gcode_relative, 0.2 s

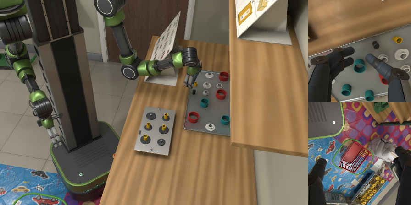R 174 -220 744, 34 0 -94, 94 0 34, 126, tips 0 -75 146, 12 74 147, -12 74 147. L 390 513 940, 0 -1 -100, -36 93 -1, 21, tips 0 20 145, 12 -18 146, -12 -18 147. Base. Camera 1234 -359 2012, -56 42 -72, 57 82 3

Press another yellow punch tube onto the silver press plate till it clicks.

T2 G91 G1 X-17.1 Y33.2 Z-16.0 A-0.1 B-0.1 C8.3 S21.0
